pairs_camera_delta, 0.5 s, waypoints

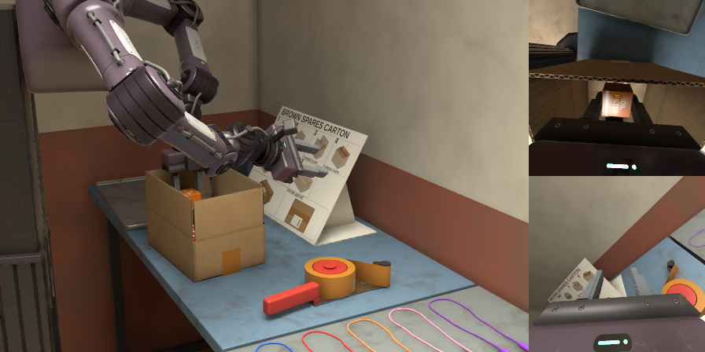R 110 -31 1489, 78 15 61, 25 82 -51, 50. L -188 50 1749, 1 95 30, 85 -16 50, 47. Base. Camera 1511, -1 -96 -30

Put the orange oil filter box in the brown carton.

R: position x=+0 y=+1 z=-1 rotation rx=+0.1 ry=-0.4 rz=-0.1 | L: position x=+3 y=+55 z=+17 rotation rx=-0.3 ry=-0.4 rz=-0.5 grip=-10 | base forward=+0 left=+0 turn_left=+0.0
